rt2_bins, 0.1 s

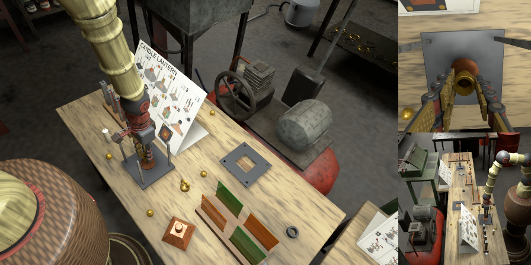R 434 -7 88, -1 0 -100, -19 -98 0, 29. Camera 139 -424 863, 51 34 -79, 61 -79 6

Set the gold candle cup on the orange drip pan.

0 128 128 126 128 128 128 210
